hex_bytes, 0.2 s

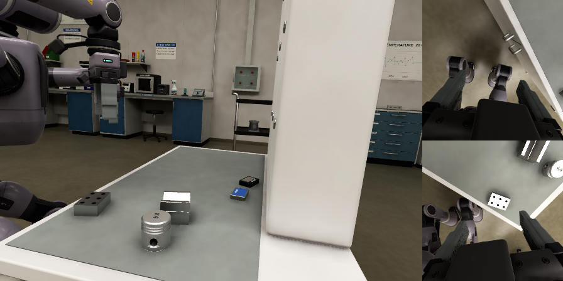R -240 52 566, 0 100 0, 53 0 -85, 94. L -354 103 879, 0 100 0, 53 0 -85, 94. Camera 906, 1 18 98, 100 -5 0

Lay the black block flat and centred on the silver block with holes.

8018028B88008008000008018008B8800800800000
